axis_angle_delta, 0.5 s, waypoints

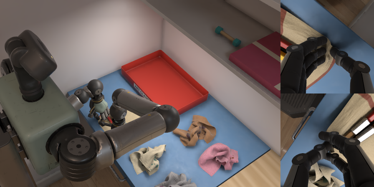R 373 26 41, -1 0 -100, 75 67 0, 0, tips 0 0 142, 23 -6 142, 0 14 149, -23 -6 142. L 381 226 18, 1 -2 -100, -49 87 -2, 6, tips 0 15 145, 23 -9 147, 0 -9 147, -23 -10 147. Base. Camera -92 -763 1349, 41 55 -73, 81 -59 1

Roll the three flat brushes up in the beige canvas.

right position: 0.0 0.0 0.0; gripper: 0.1; thumb: 0.0 1.5 -0.9; index: 0.0 0.0 0.0; middle: 0.0 -2.0 -0.8; ring: 0.0 0.0 0.0
left position: 0.2 -0.4 -0.3; rotation: -0.88 0.46 0.05 0.3; gripper: 0.0; thumb: 0.0 -0.5 0.0; index: 0.0 0.9 0.0; middle: 0.0 0.9 0.0; ring: 0.0 1.0 0.0
base: 0.0 0.0 0.0
